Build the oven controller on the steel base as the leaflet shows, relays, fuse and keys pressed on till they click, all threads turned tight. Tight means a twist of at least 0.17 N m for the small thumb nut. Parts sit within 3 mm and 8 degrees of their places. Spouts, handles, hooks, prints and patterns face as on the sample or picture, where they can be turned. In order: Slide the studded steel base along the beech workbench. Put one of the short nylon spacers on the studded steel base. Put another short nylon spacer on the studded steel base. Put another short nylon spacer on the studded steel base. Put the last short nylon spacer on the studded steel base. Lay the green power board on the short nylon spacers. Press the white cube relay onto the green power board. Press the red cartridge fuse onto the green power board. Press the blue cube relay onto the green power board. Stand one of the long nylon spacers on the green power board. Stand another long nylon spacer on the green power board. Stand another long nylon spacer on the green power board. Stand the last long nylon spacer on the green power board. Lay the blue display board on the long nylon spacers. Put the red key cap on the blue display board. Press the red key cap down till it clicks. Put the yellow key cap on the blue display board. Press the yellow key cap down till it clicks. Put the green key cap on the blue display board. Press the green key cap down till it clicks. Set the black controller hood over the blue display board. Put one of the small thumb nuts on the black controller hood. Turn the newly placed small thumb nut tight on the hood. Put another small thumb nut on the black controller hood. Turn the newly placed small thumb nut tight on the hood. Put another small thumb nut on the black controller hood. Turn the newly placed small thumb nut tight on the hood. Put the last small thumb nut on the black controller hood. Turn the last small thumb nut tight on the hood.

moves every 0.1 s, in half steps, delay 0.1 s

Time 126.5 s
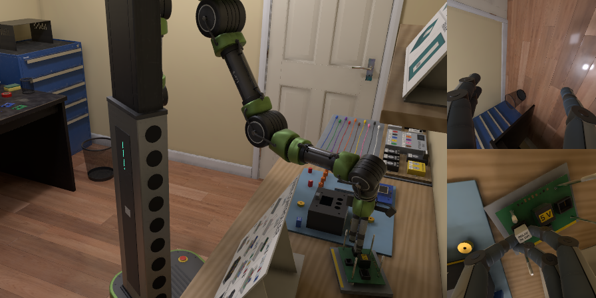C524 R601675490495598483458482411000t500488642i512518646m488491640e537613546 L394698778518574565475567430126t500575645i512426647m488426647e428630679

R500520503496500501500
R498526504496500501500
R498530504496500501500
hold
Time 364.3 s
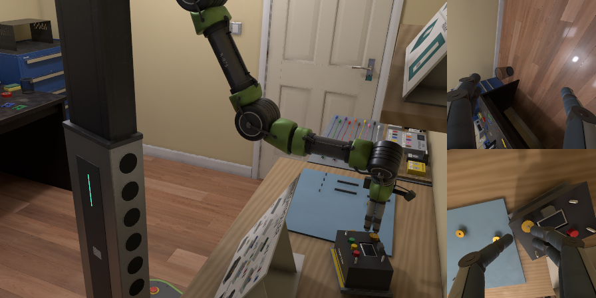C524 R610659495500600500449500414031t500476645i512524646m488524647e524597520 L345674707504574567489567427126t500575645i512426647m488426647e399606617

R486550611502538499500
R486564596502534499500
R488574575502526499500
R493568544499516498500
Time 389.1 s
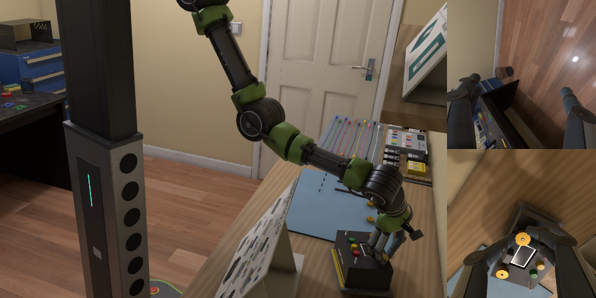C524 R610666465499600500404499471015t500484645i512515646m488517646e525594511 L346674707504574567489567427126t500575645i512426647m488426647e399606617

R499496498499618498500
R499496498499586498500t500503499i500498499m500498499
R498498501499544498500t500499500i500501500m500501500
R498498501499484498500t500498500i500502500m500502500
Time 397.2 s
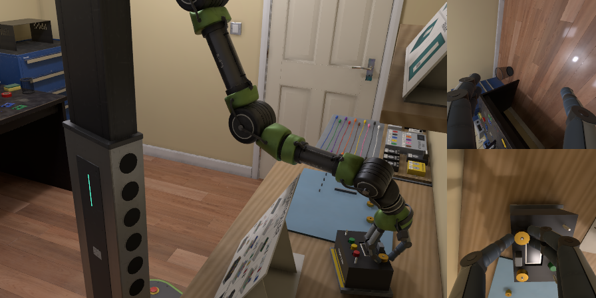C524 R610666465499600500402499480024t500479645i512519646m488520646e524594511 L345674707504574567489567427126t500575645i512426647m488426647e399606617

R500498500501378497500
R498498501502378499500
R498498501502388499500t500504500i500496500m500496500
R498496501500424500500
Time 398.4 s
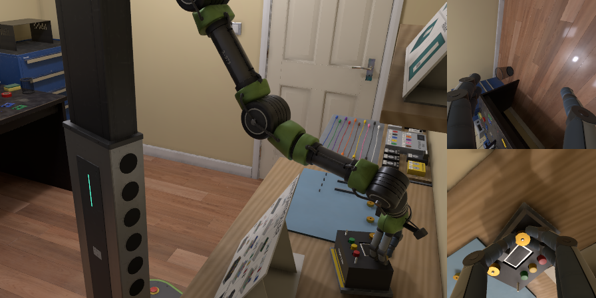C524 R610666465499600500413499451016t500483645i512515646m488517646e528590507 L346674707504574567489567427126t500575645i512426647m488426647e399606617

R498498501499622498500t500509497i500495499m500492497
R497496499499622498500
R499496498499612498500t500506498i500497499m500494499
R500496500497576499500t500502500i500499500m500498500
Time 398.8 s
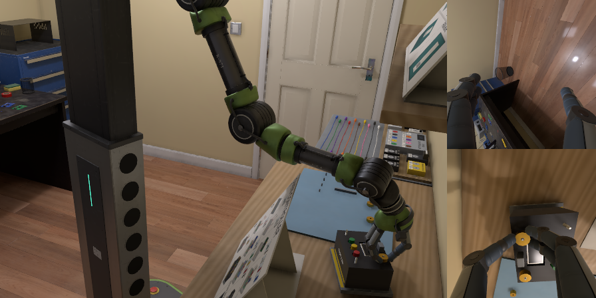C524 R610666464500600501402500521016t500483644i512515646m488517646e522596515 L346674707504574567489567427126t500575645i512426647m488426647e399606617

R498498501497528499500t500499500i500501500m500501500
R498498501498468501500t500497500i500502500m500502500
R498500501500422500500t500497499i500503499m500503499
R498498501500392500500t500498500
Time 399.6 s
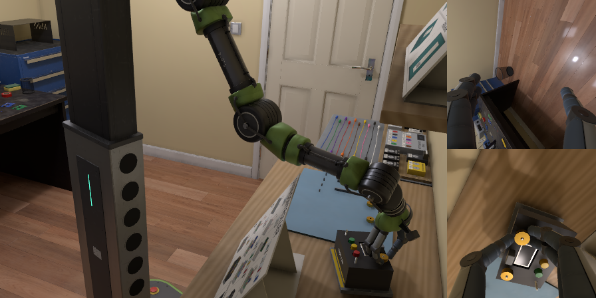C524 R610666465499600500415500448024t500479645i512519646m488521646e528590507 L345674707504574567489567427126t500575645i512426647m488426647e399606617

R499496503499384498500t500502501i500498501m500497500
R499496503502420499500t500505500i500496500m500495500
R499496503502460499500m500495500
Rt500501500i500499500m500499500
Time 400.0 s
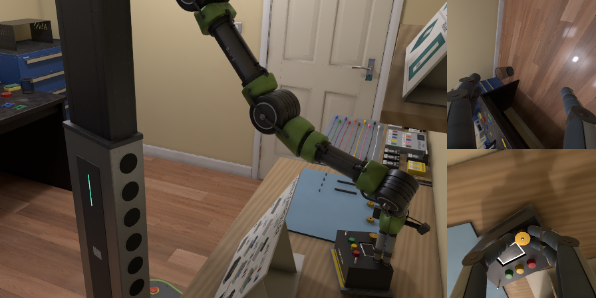C524 R610666465500600500453500412018t500482646i512517646m488518647e537581500 L346674707504574567489567427126t500575645i512426647m488426647e399606617

R498498501500506500500t500503499i500498500m500498499
R499498498500542500500t500506498i500496499m500496498
R499498498500580500500t500504498i500497499m500497499
R499498498500610500500t500504498i500497499m500496499
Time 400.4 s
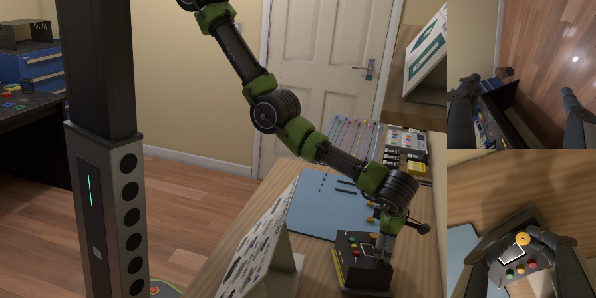C524 R610666465500600500437500423016t500483645i512516646m488517646e534585502 L346674707504574567489567427126t500575645i512426647m488426647e399606617

R497498499500620500500t500505498i500497499m500496499
R497498499500622500500t500506498m500495499
R497498499499620498500i500496499
R497498499499620498500t500508497m500495498
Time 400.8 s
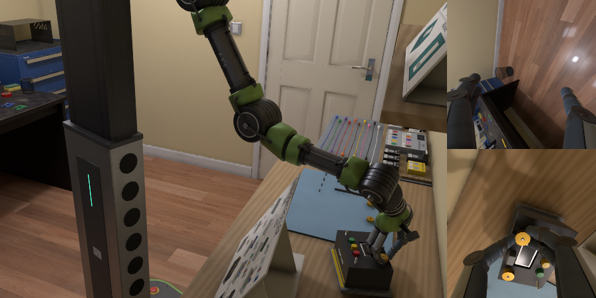C524 R610666465499600501401499484015t500483645i512515646m488516646e524594511 L346674707504574567489567427126t500575645i512426647m488426647e399606617

R499496498497614499500t500509497i500495498m500494498
R500496500499582498500t500508497i500496498m500495498
R500496500t500506498i500497499m500496499
hold
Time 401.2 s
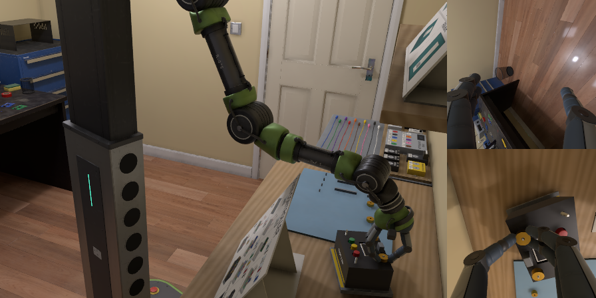C524 R610666464500600500407500536015t500484645i512515646m488517646e522597516 L346674707504574567489567427126t500575645i512426647m488426647e399606617

hold
hold
Rt500504499m500496499
R498498501500492500500t500501500i500499500m500499500
R496498501500460500500t500499500i500501500m500501500
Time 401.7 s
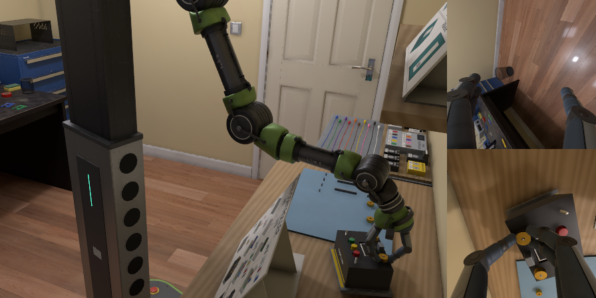C524 R610666464500600500407500536015t500484645i512516646m488517647e522597516 L346674707504574567489567427126t500575645i512426647m488426647e399606617

R497498503500424500500t500498500i500502500m500502500
R499498503500394500500t500497500i500503500m500504500
R499498503500382500500t500497500i500504500m500504500
R498500501500378500500
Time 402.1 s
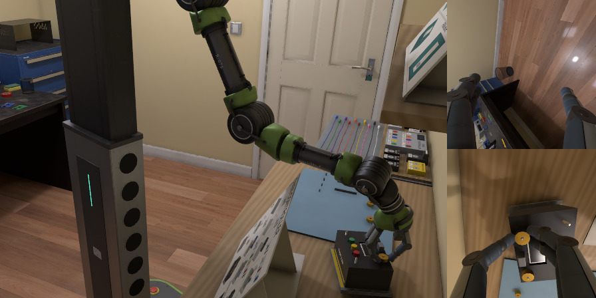C524 R610666465499600500400499493022t500480645i512518646m488520647e524594512 L345674707504574567489567427126t500575645i512426647m488426647e399606617

R498498501501378497500
R499498498501378497500t500499500
R500496500502384499500t500503500i500497500m500496500
R500496500502416499500t500504500i500495500m500495500
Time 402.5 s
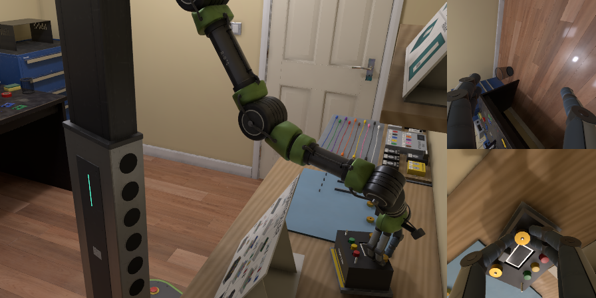C524 R610666465500600500431500428025t500479645i512521646m488522647e534585502 L345674707504574567489567427126t500575645i512426647m488426647e399606617

R499496503t500504500m500495500
Rt500501500i500499500m500499500
R496496501500504500500t500503499i500498499m500497499
R498498501498538501500t500506497i500495498m500494497
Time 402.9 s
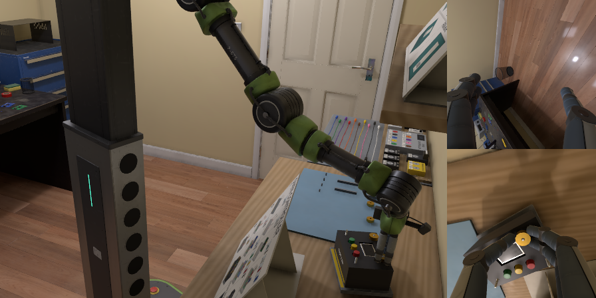C524 R610666465500600501453501412018t500482645i512517647m488518647e537581499 L346674707504574567489567427126t500575645i512426647m488426647e399606617

R497498499498576501500m500494498
R499498498500606500500t500507498
R497496499499618498500
R497496499499622498500i500496499m500495499
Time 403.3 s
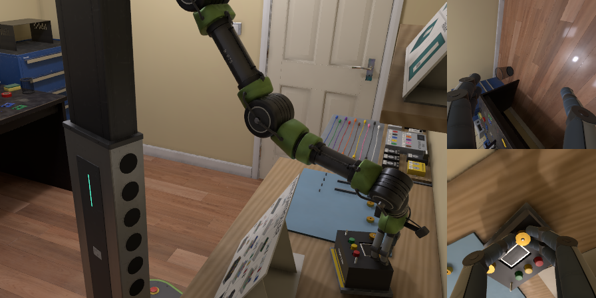C524 R610666465499600500420499440016t500483644i512516646m488517646e529590506 L346674707504574567489567427126t500575645i512426647m488426647e399606617

R497498499499622498500t500506498
R497498499499620498500t500507497i500495498m500494498
R497498499499616498500t500507498i500496499m500495499
R500496500499584498500t500503499i500498499m500498499
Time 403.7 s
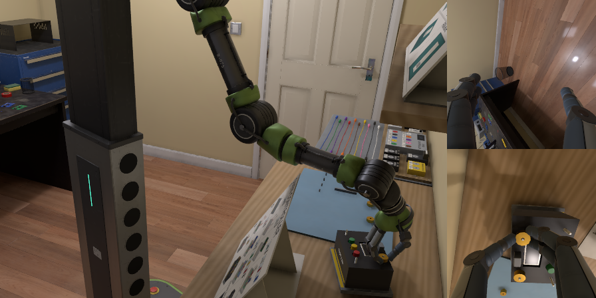C524 R610666464500600501400500508015t500483645i512515646m488516646e522596515 L346674707504574567489567427126t500575645i512426647m488426647e399606617

R498498501499542498500t500499500i500501500m500501500
R498498501498482501500t500498500i500502500m500502500
R497498503499434503500t500497500i500503500m500503500
R499498503501400502500t500497500i500504500m500503500
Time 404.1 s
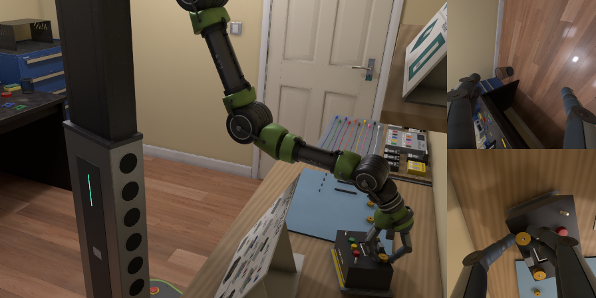C524 R610666464500600500404500527019t500482645i512517646m488518647e522596515 L346674707504574567489567427126t500575645i512426647m488426647e399606617

R498498501500384500500t500497500i500503500m500503500
R500498500501380497500
R500498500501378497500i500501500
R500498500501378497500t500499500i500501500m500501500
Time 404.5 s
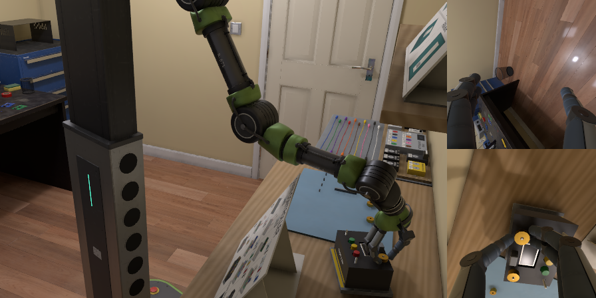C524 R610666465499600500408499461025t500478645i512520646m488521647e527591508 L345674707504574567489567427126t500575645i512426647m488426647e399606617

R498498501502378499500t500500501i500499501m500498500
R498496501502408499500t500504501i500496501m500495500
R498496501502448499500
Rt500505500i500495500m500495500
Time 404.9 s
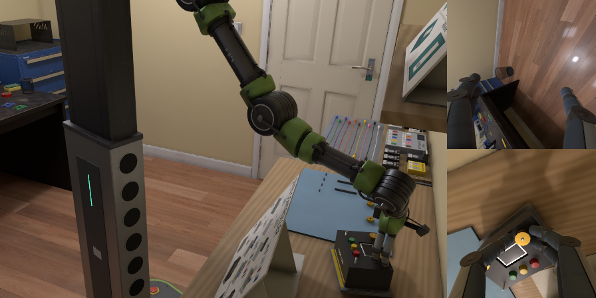C524 R610666465500600500450500413022t500480646i512519647m488519647e537581499 L346674707504574567489567427126t500575645i512426647m488426647e399606617

R496498501500498500500t500504499i500496499m500497499
R498496501500530500500t500507497i500494498m500495498
R500498500498570501500t500511496i500492497m500492497
R500498500500604500500t500510496i500492497
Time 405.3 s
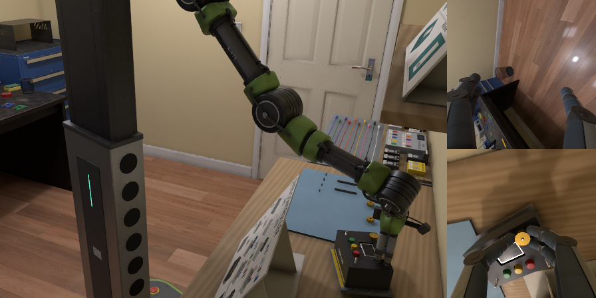C524 R610666465500600500446500416017t500483645i512516647m488517646e535584501 L346674707504574567489567427126t500575645i512426647m488426647e399606617

R499496498500618500500t500511496i500492497m500491497
R497496499499622498500t500510496
R497496499499622498500
R497496499499620498500
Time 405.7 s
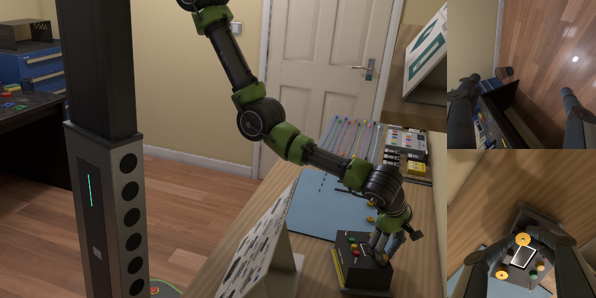C524 R610666465499600500405499470016t500483645i512516646m488516646e525594511 L346674707504574567489567427126t500575645i512426647m488426647e399606617

R497496499499618498500
R500496500497592499500t500505499i500496499m500496499
R498496501t500499500i500501500m500501500
R499496503498494501500t500498500i500502500m500502500
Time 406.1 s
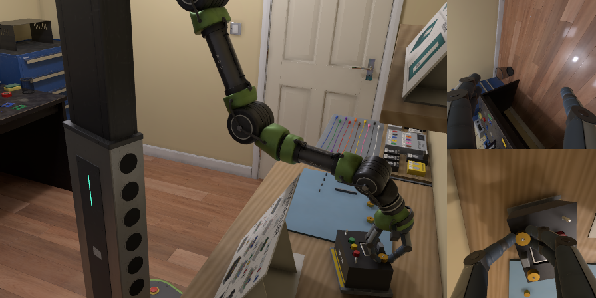C524 R610666464500600500405500532017t500483645i512516647m488517647e522597516 L346674707504574567489567427126t500575645i512426647m488426647e399606617

R499498503500442500500t500497500i500503500m500503500
R498498501500404500500t500497500i500503500m500504500
R497498499500386500500t500497500i500503500m500503500
R498498501502380499500i500503500
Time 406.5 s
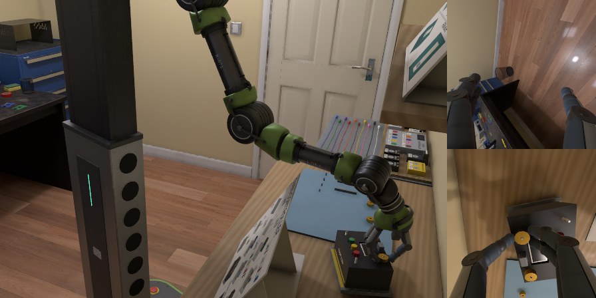C524 R610666465499600500400499500024t500479646i512520647m488520647e523595513 L345674707504574567489567427126t500575645i512426647m488426647e399606617

R500498500502378499500m500501500
R500498500501378497500t500499500
R498498501501378497500
R499498503501400497500t500505500i500494500m500495500
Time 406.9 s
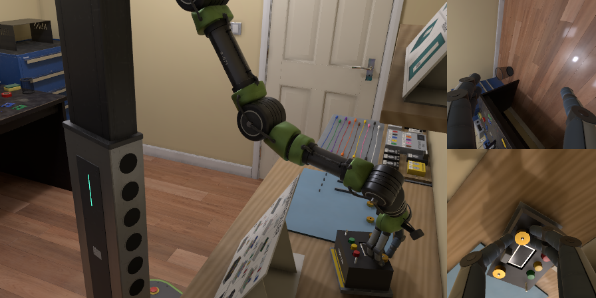C524 R610666465500600500425500433027t500478646i512522647m488522647e532586503 L345674707504574567489567427126t500575645i512426647m488426647e399606617

R499496503502440499500
Rt500505500i500494500m500495500
Rt500501499i500498499m500499499
R498498501498522501500t500504498i500497498m500496498
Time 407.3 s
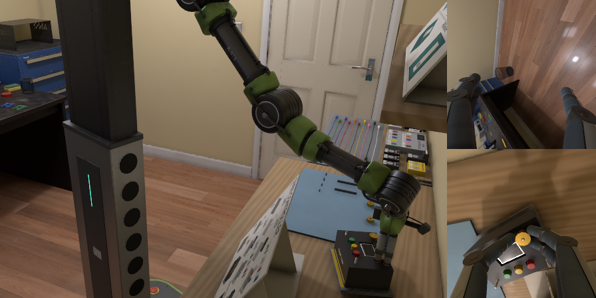C524 R610666465500600501453501412019t500482646i512517647m488518647e537581499 L346674707504574567489567427126t500575645i512426647m488426647e399606617

R499498498498562501500t500507497i500495498m500494498
R499498498500598500500t500508497i500494498m500493498
R498496501500616500500m500492498
R498496501499620498500t500508498
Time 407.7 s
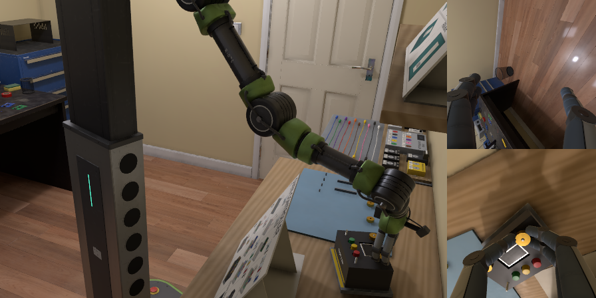C524 R610666465499600500424500435016t500483644i512515646m488518646e530589505 L346674707504574567489567427126t500575645i512426647m488426647e399606617

R498496501499622498500t500508497i500495498m500492497
R497498499499620498500
R497498499499620498500t500508497
R500496500497600499500
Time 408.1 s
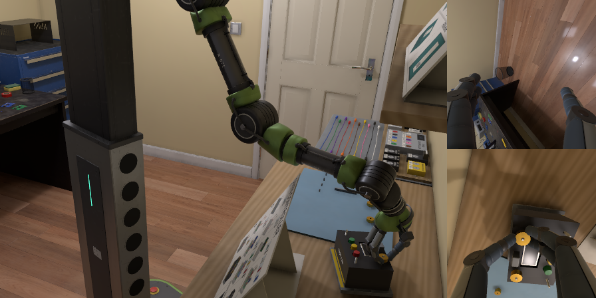C524 R610666464499600501400499501015t500484644i512515646m488517646e523596514 L346674707504574567489567427126t500575645i512426647m488426647e399606617

R500496500497562499500
hold
hold
hold
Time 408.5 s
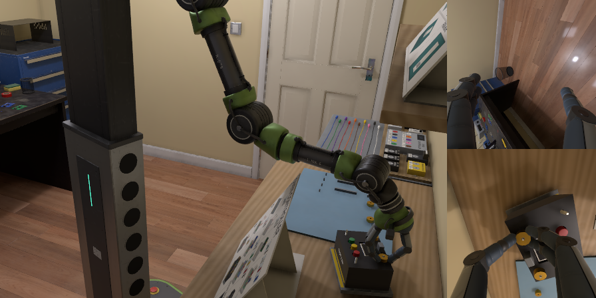C524 R610666464500600500407500537015t500484644i512515646m488517646e522597516 L346674707504574567489567427126t500575645i512426647m488426647e399606617

R500496500500500500500
Rt500506498i500495499m500494498
R498496501t500502499i500498499m500498499
R498498501500494500500t500499500i500501500m500501500
R497498503500464500500t500498500i500502500m500502500
R497498503500426500500t500497500i500503500m500503500
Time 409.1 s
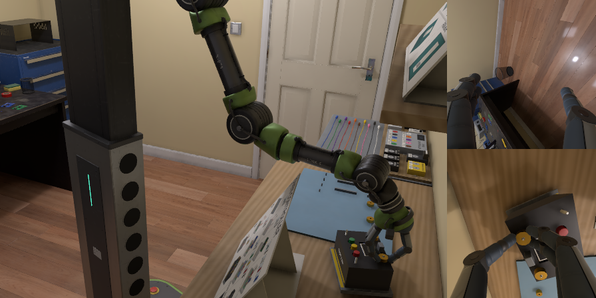C524 R610666464500600500406500535017t500483644i512517646m488518646e522597516 L345674707504574567489567427126t500575645i512426647m488426647e399606617

R497498503500396500500t500497500
R498498501500384500500
R500498500500380500500
R499498498501378497500i500501500
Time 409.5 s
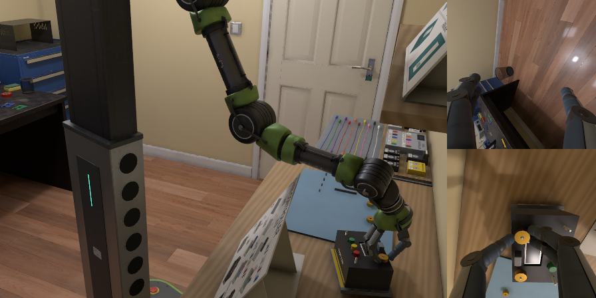C524 R610666465499600500403499477023t500480645i512519646m488521646e526593510 L345674707504574567489567427126t500575645i512426647m488426647e399606617

R499498498501378497500t500499500i500502500
R498498501502380499500t500500501i500498500m500498500
R499496503502412499500t500503501i500496500m500496500
R499496503500452500500
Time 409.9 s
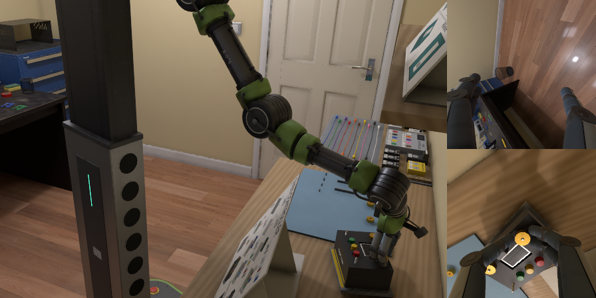C524 R610666465500600500442500418023t500479645i512519646m488520646e536583500 L346674707504574567489567427126t500575645i512426647m488426647e399606617

Rt500504500i500496500m500496500
R498498501500500500500t500501500i500500501m500499500
R498498501500534500500t500504498i500498499m500498499
R500498500500574500500t500507497i500495498m500495498
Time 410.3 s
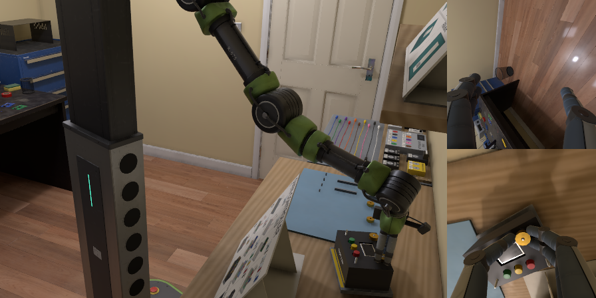C524 R610666465500600500452500412018t500482646i512517647m488518647e537582500 L346674707504574567489567427126t500575645i512426647m488426647e399606617

R498498501500606500500t500505498i500496498m500496498
R499496498500618500500m500496499
R497496499499620498500t500505498i500496499m500495499
R497498499499622498500t500507497i500495498
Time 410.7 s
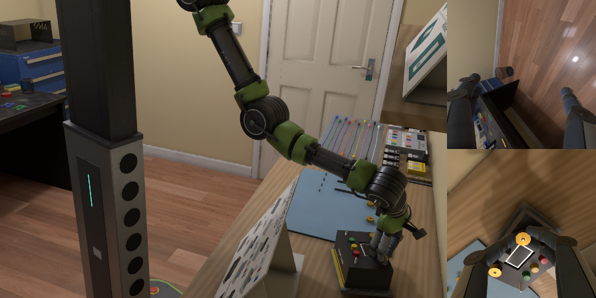C524 R610666465499600500411499454016t500484645i512516646m488517646e527592509 L346674707504574567489567427126t500575645i512426647m488426647e399606617

R497498499499620498500t500508497i500494498m500494498
R497498499499616498500i500495498
R500496500497588499500t500503499i500498499m500498499
R498496501497548499500t500499500i500501500m500501500
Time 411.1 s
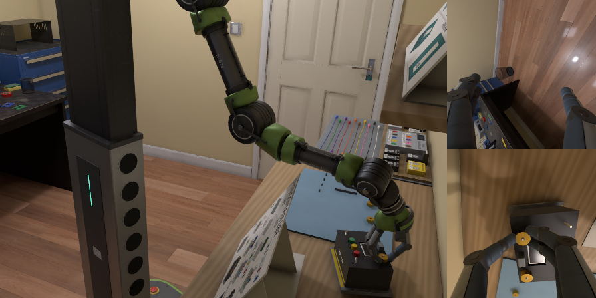C524 R610666464500600501403500523015t500484644i512515646m488516646e522596516 L346674707504574567489567427126t500575645i512426647m488426647e399606617

R498496501498490501500t500498500i500502500m500502500
R497498503500438500500t500497500i500503500m500503500
R498498501500402500500t500497500i500503500m500504500
R498498501500384500500m500502500
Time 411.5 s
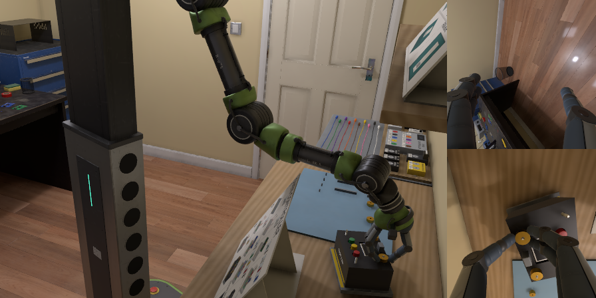C524 R610666465500600500401500515021t500481645i512518646m488519646e522596514 L345674707504574567489567427126t500575645i512426647m488426647e399606617

R500498500499380498500t500498500m500501500
R500498500499378498500i500502500
R500498500501378497500t500498500m500501500
R498498501502378499500t500499501i500500501
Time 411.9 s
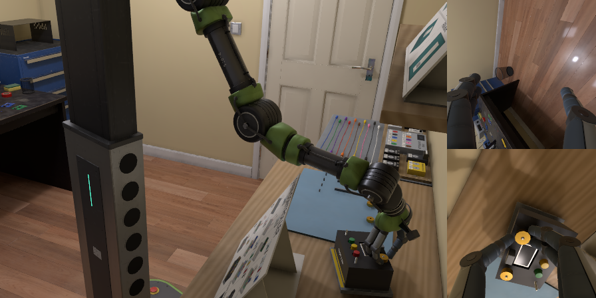C524 R610666465500600499415499447025t500479645i512520646m488521646e530589506 L345674707504574567489567427126t500575645i512426647m488426647e399606617

R498496501502404499500t500503501i500496501m500496501
R498496501502444499500i500496500
Rt500505500i500494500
Rt500502499i500498499m500499499
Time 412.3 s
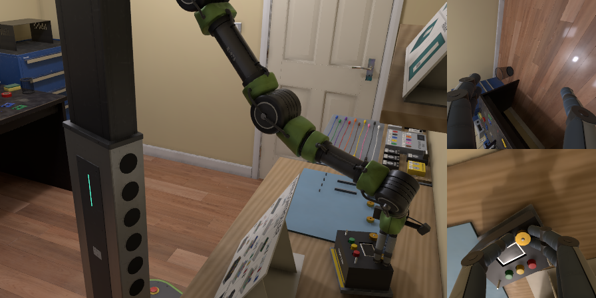C524 R610666465500600500453500412020t500481646i512518647m488518647e537581499 L346674707504574567489567427126t500575645i512426647m488426647e399606617

R498498501500526500500t500504498i500496498m500497498
R498498501498566501500t500508497i500494498m500494498
R498498501498600501500t500509497i500493498m500493498
R498498501500618500500
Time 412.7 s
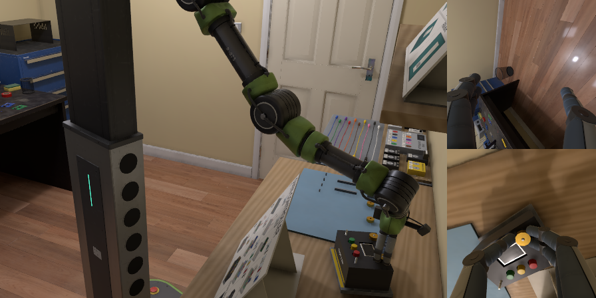C524 R610666465500600500435500424016t500483645i512516646m488517646e532587504 L346674707504574567489567427126t500575645i512426647m488426647e399606617

R498498501499622498500i500493498m500493498
R498498501499622498500t500509497
R498496501499620498500i500492498m500493498
R497498499499618498500
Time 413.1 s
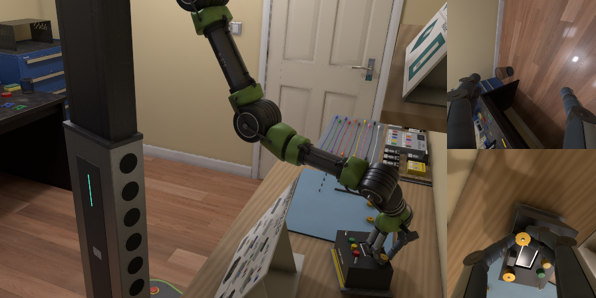C524 R610666465499600500401499485015t500483645i512515646m488516646e524595512 L346674707504574567489567427126t500575645i512426647m488426647e399606617

R500498500499596498500t500505499i500496499m500497499
Rt500501500i500501500m500501500
R499498503497502499500t500499500i500502500m500502500
R499498503498448501500t500497500i500503500m500503500
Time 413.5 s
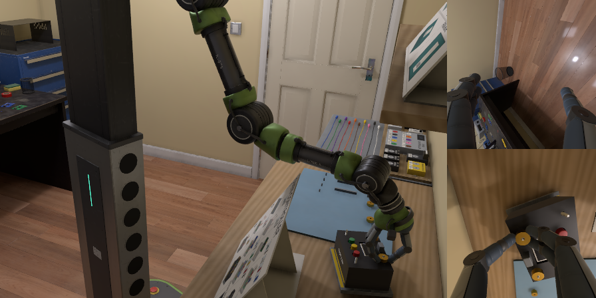C524 R610666464500600501406500535017t500482645i512517647m488517646e522597516 L345674707504574567489567427126t500575645i512426647m488426647e399606617

R498498501498408501500t500496500i500503500m500503500
R498498501500386500500
R500498500502380499500i500503500m500502500
R500498500502378499500t500499500
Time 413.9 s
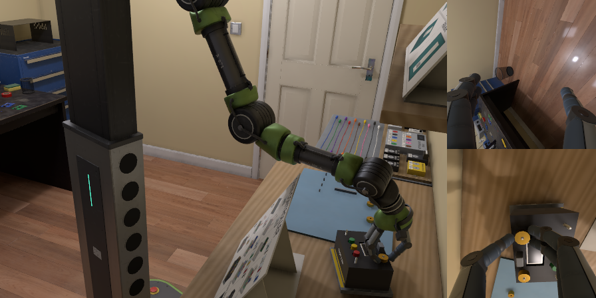C524 R610666465499600500401499483024t500479645i512520647m488520647e525594511 L345674707504574567489567427126t500575645i512426647m488426647e399606617

R500498500501378497500t500499500m500501500
R497498499501378497500t500499500m500501500
R498496501501398497500t500505500i500494500m500495500
R498496501500436500500t500505500i500495500m500495500
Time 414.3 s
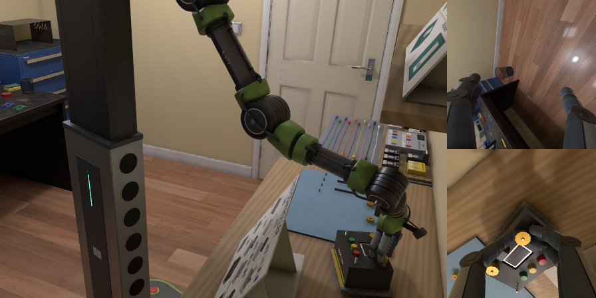C524 R610666465500600500437500422026t500478645i512521647m488521647e535584501 L345674707504574567489567427126t500575645i512426647m488426647e399606617

R499498503i500494500m500495500
Ri500498500m500499500
R498498501500520500500t500505498i500496498m500496498
R498498501500558500500t500508497i500493497m500493498
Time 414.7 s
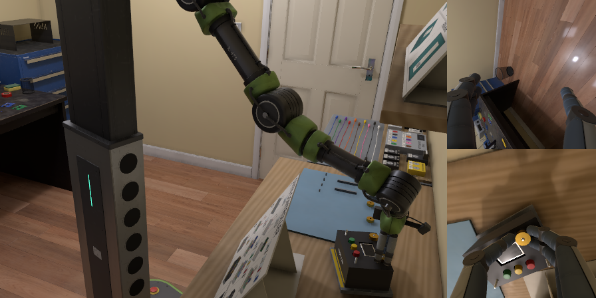C524 R610666465500600500453500412019t500482645i512517647m488518647e537581500 L346674707504574567489567427126t500575645i512426647m488426647e399606617

R497498499500594500500t500510496i500492497m500492497
R498498501500614500500t500508497i500494498
R498496501499620498500t500508497i500494498m500492497
R498496501499622498500t500509497i500494498m500491497
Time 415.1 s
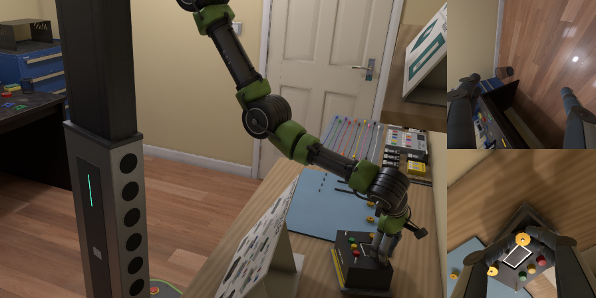C524 R610666465499600500415499447016t500483645i512515646m488517646e528591508 L346674707504574567489567427126t500575645i512426647m488426647e399606617

R498496501499622498500
R498498501499620498500
R500496500499604498500
R500496500499568498500
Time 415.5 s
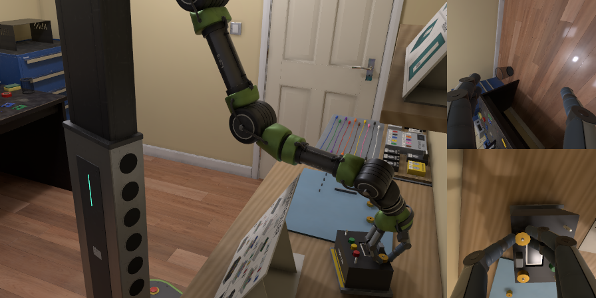C524 R610666464499600501401499516015t500483645i512515646m488517646e522596515 L346674707504574567489567427126t500575645i512426647m488426647e399606617

R500496500497532499500
hold
hold
hold
